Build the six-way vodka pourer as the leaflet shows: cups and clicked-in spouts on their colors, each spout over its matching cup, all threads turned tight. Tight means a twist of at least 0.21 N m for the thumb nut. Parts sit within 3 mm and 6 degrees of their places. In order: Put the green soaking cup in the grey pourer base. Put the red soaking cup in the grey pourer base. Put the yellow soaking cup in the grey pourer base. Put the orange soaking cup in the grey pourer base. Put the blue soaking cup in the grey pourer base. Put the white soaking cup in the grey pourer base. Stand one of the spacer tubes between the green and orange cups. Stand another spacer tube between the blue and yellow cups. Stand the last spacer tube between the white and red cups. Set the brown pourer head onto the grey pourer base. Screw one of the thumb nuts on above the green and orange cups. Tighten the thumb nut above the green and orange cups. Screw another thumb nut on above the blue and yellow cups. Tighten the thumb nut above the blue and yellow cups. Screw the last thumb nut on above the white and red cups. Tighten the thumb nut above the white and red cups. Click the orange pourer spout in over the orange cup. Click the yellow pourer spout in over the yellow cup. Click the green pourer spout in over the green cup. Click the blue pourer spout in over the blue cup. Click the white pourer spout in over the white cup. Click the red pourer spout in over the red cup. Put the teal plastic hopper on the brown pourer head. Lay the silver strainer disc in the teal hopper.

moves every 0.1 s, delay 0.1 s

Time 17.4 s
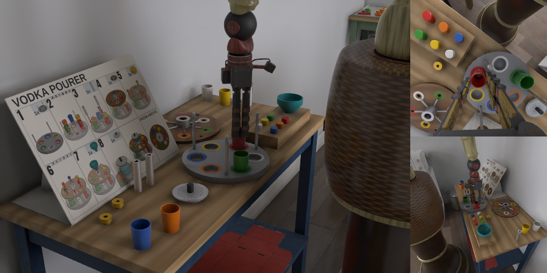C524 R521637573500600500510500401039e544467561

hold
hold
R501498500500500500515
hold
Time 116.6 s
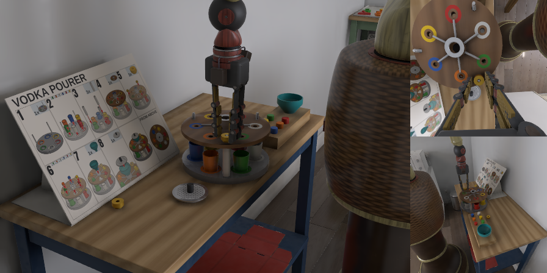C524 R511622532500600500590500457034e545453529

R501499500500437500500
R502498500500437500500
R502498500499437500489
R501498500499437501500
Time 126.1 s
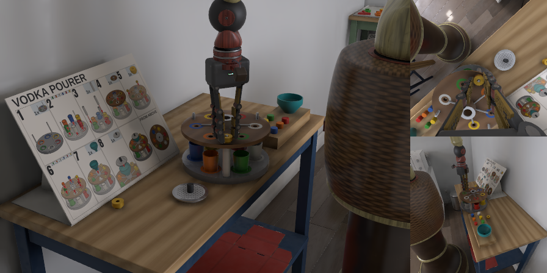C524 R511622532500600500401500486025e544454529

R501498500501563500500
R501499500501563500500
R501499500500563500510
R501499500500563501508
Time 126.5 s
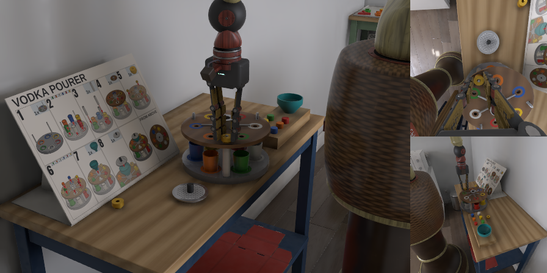C524 R511623532501600500428500569025e543454529

R501499500501559501500
R501498500500539500500
R501498500500513500500
R501498501500479500500
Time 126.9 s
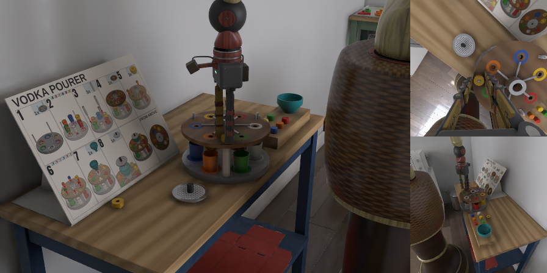C524 R511623532500600500485500599034e544454529

R502499501500454500500
R502499501499441500500
R502499501499439500500
R501498501500439500500
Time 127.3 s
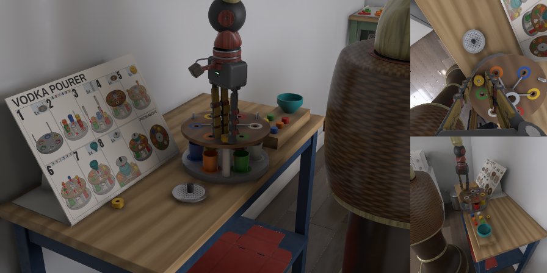C524 R511623532500600500439500579034e543454529

R501498500500439500500
R502498500499439500500
R502499501499439500500
R501498502499439500500
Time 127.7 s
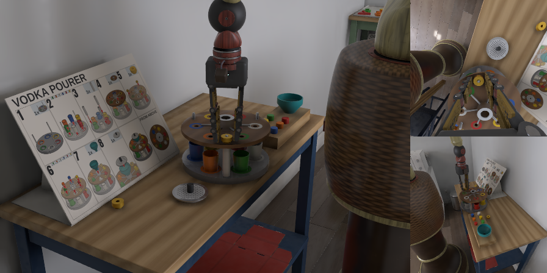C524 R511623532500600500400500504034e543454529

R501498501500439500500
R501498501500439501500
R501499500499438500500
R501499501499439500500
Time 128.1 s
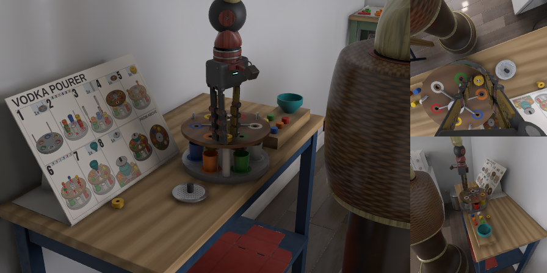C524 R511622532500600500441500419034e543453529

R500499501500439500500
R501498501500439501500
R501498500500439500500
R501498500499439500500
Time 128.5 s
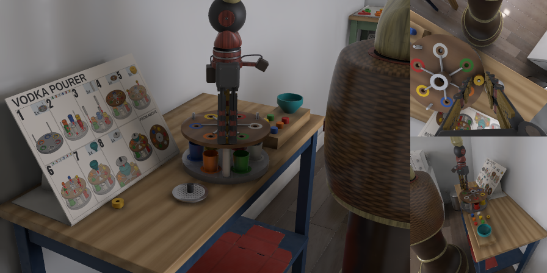C524 R511623532500600500524500403034e543453529

R501498500499439500500
R501498501500439500500
R501499500500438500500
R501499500500438500500
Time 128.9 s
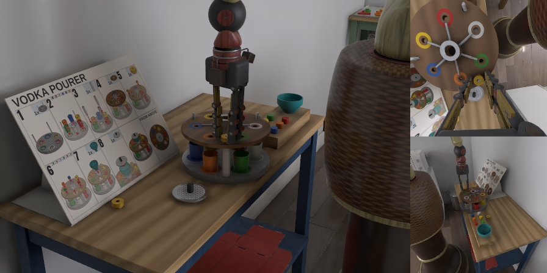C524 R511622532500600500590500456034e543454529

R501499500499439500486
R501498500499439501500
R502498500499443501500
R502498501500463500500
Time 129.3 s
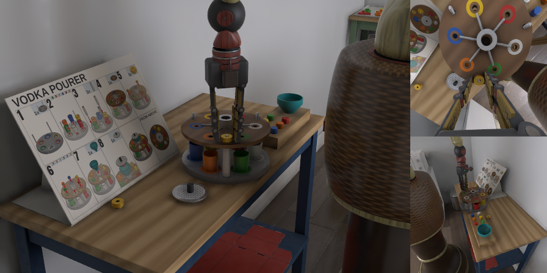C524 R511623532500600500592500540033e543454529

hold
R500498500500498500500
hold
R500498501500500501491
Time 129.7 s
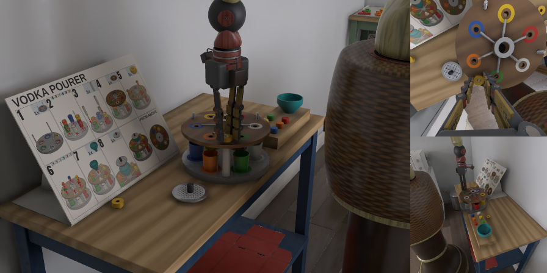C524 R511623532501600500580500560025e543454529

hold
hold
R500498501500524500500
R500498501500548500500
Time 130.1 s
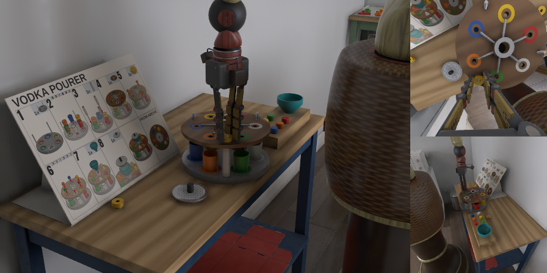C524 R511623532500600500580500560025e543454529

R500499501500559500500
R501499501501560500500
R501499501501561500500
R501499501500560500500
